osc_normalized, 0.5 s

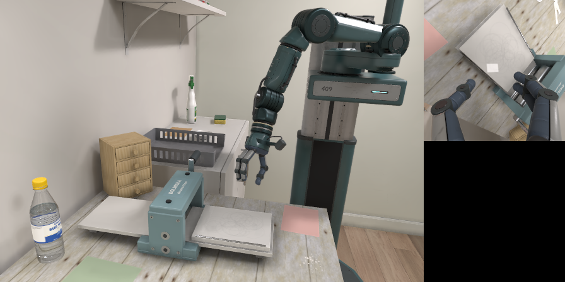R 430 -232 147, 46 -10 -88, 71 -55 43, 56, tips 0 -36 122, 10 35 123, -10 35 123. Camera 1229 -131 518, -92 -24 -32, -27 96 3

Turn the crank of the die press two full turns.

[-0.335, -0.629, 0.241, -0.054, -0.450, -0.074, -0.08, 0.000, 0.000, 0.000, 0.000, 0.000, 0.000, 0.000, 0.000, 0.000]
